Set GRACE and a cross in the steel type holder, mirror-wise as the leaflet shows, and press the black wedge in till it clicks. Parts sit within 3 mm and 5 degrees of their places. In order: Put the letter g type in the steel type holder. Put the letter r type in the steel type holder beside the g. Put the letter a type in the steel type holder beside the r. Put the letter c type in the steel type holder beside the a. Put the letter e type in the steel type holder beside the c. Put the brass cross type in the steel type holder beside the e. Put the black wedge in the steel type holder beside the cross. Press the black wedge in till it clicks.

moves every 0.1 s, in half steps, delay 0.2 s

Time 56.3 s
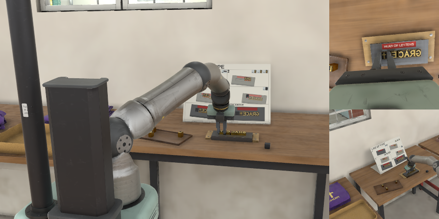C516 R559648670508594533597500477015e525566569

R503472496500504500500
R509448491498510501500
R528446477496530502500
R547458465496550502512
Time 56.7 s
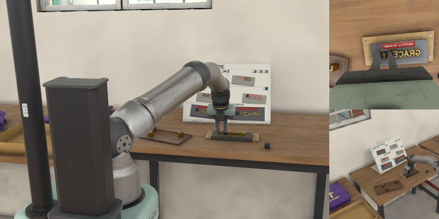C516 R559644670508594533597500475020e524562568

R552470458498558501500
R552482458498558501500
R554490457498560501500
R554496457500560500500
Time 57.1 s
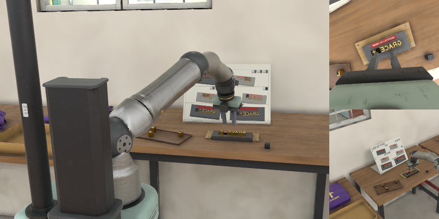C516 R568636663517595527584501446032e523556567

R554498457499558498500
R554500457499558498500
R552502458500560496500
R552504458500560496500
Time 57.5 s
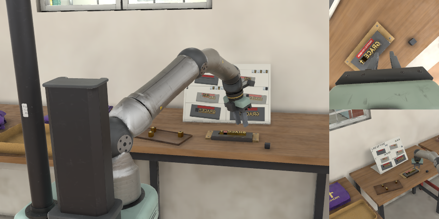C516 R582635652528595515547500412032e522556567

R552508458499558494500
R554510457499558494500
R550514461498554492500
R544518467500548491500
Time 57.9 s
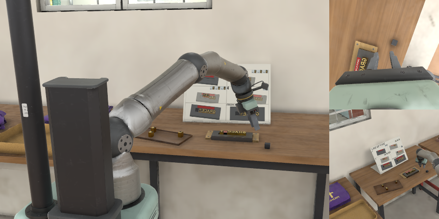C516 R593636642535594500503499400032e522562570

R530524476501534493500
R517524485500520496500
R508516494498508496500
R502506499
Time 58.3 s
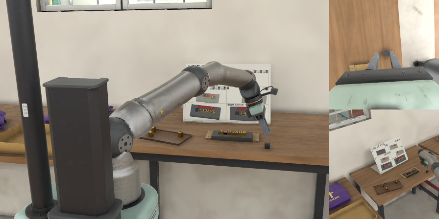C516 R602640636538592489471500404032e524573572

hold
R500500500500500500500
hold
hold
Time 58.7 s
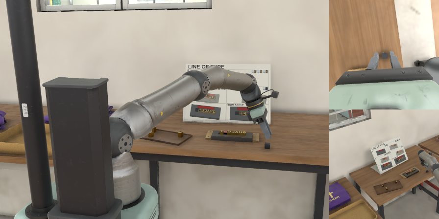C516 R602642635539591488469500405032e524573572

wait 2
R500514500
R500530500
R500532500
R500524500
R500516500
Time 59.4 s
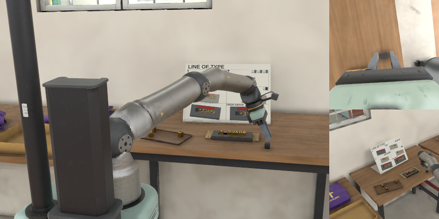C516 R602645635539591487469500405032e524575573

R500508500500500500468
hold
hold
hold
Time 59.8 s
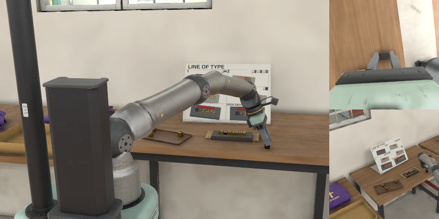C516 R602649635539591487470500405019e524577573

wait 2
R500494500
R498470501500498500500
R494446505501494502500
R472442521499474507500e497446486
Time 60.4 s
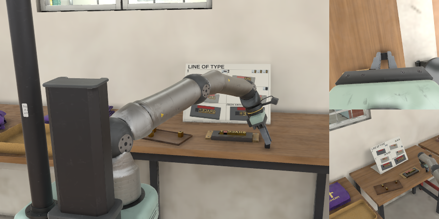C516 R602647635539591488470500405019e524577573

R453452535499454512500e494434483
R442466545499444512500e489438483
R437480548501440511500e491450487
R439490547502438508500e493460486
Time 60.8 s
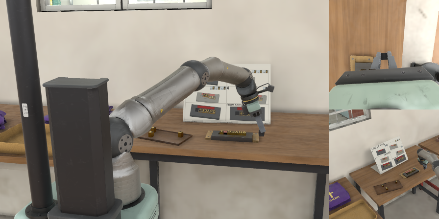C516 R595636641536593497494499400019e523565571

R440494546503440505500
R440498546503440505500
R439500547504438503500
R439502547504438500500
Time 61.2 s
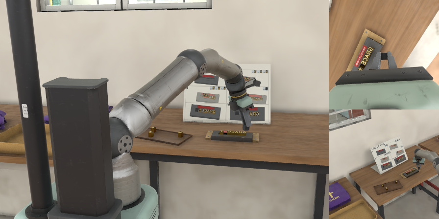C516 R581633651529595513540501408019e521556568

R439502547505440497500
R440506546505440497500
R440510546506440495500
R444514544508444494500
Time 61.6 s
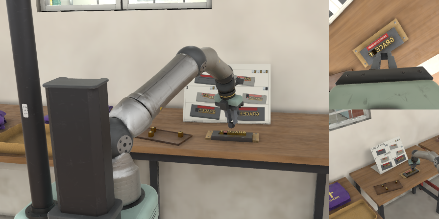C516 R567634662520594527577502437019e521553566

R450518539508452494500
R466524526504468495500
R480526514504482498500
R490516507502492499500
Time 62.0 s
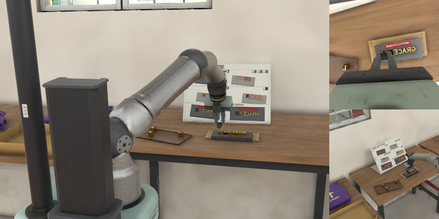C516 R556638671511592538596501472019e522555567

R498506501500498500500
hold
hold
hold
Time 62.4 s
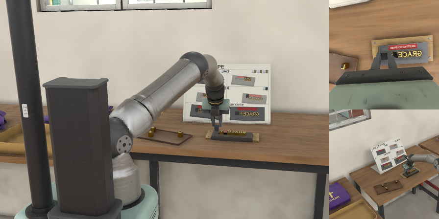C516 R554640672509591539597500477019e523558567

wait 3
R500508500
R497514499
R498514501
R502510499
R510506497
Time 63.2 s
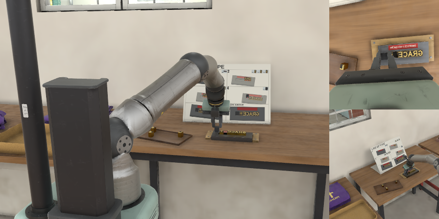C516 R554642672509591539597500477019e523558568

R516502496
R518500495
R518502495
R510504497
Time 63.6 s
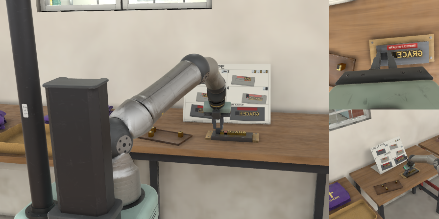C516 R556643672509591539597500477019e524560567

R502506499
R499504503
R502504504
R501504502
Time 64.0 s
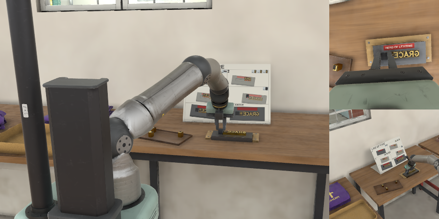C516 R558644671509591539597500477019e525561567

R499504498
hold
hold
hold
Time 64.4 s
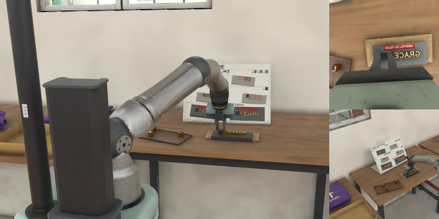C516 R558645671509591539597500477019e525561567

R500500500500500500510
R500500500500500500507
hold
hold
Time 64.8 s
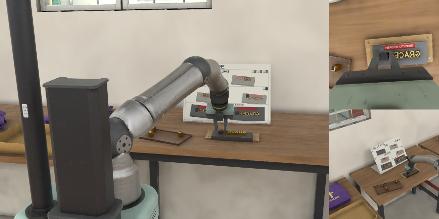C516 R558645671509591539597500477026e525561567

R500498500
R500494500
R499494503497498499500
R495496507489498501500
R493500508487500502500
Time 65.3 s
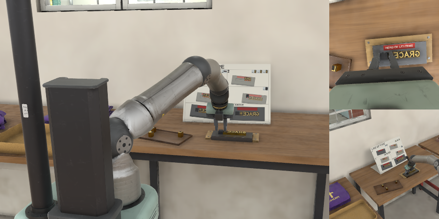C516 R558644671509592539597500477026e525561568

hold
R502500499498500501500
hold
R500500500500500500474
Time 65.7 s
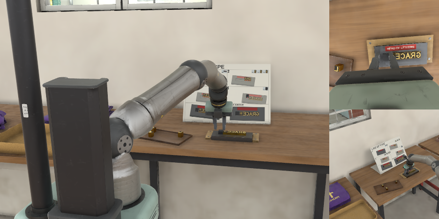C516 R557644672508594534597499478026e523565571

hold
hold
hold
R500502500
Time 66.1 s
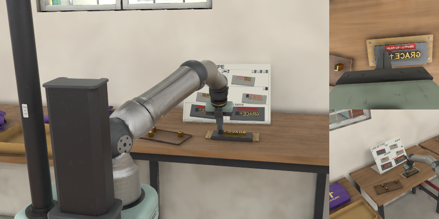C516 R557644672508594533597500478000e523565571

R500506500
R500508500
R500508500
R500506500
